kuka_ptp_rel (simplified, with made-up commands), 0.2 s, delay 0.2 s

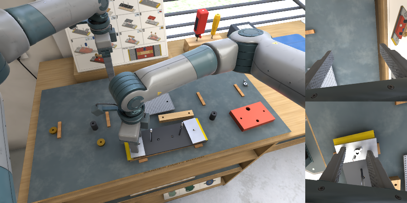R joints 75 3 -93 107 -106 91 36, 435 106 60, 0 0 -100, 93 -37 0, 46. L joints 89 22 -95 70 91 -84 -42, 735 141 135, 0 0 -100, 100 0 0, 105. Torso joints 763. Base. Camera 161 124 632, 59 -16 -79, -26 -96 0

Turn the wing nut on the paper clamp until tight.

R: PTP_REL {A1 1.75, A2 -0.22, A3 -1.73, A4 0.00, A5 1.21, A6 -2.10, A7 -24.03}
